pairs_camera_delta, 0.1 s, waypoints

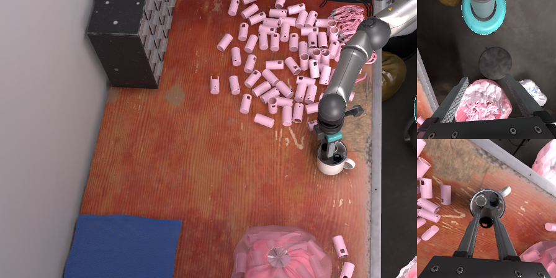R 342 25 1770, 12 46 88, 28 83 -48, 29. L 838 -90 1629, 12 47 88, 98 6 -17, 80. Camera 1720, -12 -47 -88

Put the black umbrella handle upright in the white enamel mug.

R: position x=+3 y=+11 z=+22 rotation rx=-0.2 ry=-0.1 rz=-0.2 grip=-4 | L: position x=+0 y=+0 z=+0
